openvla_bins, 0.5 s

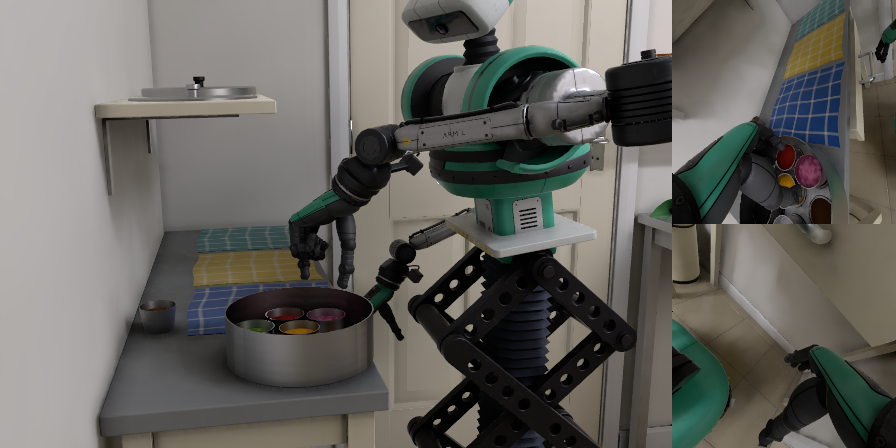R 95 277 1615, 17 95 26, -93 25 -27, 96, tips 15 -12 123, 21 106 124, 4 106 125, -13 107 122, -28 104 102. L -18 74 1026, -5 99 12, 76 12 -64, 38, tips 15 -11 124, 15 -83 126, 6 -44 74, -10 -40 66, -22 -39 59. Base. Camera 1211, -2 -98 -21

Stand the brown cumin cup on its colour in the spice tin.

128 128 128 128 128 128 255 128 128 128 128 128 128 128 128 128 128 128 128 128 128 128 106 119 174 123 141 134 143 128 137 128 128 119 128 128 128 128 128 128 128 128 128 128 128 128 128
